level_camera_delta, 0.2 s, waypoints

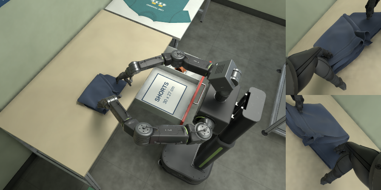R -74 1300 874, 12 99 -9, -95 14 29, 81, tips 13 -10 103, 18 89 104, 3 89 105, -11 90 102, -23 87 86. L -176 1297 678, 14 99 -4, 81 -14 -58, 81, tips 13 10 103, 17 -89 104, 3 -90 105, -11 -90 102, -23 -85 87. Base. Camera 2158, 4 86 52, 100 -5 0

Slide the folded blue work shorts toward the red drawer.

R497512498500500500500t500501500i500499500m500499500r500501499l500501499 L499511503500500500500t500500500i500500500m500500500r500501500l499497498 B500501500
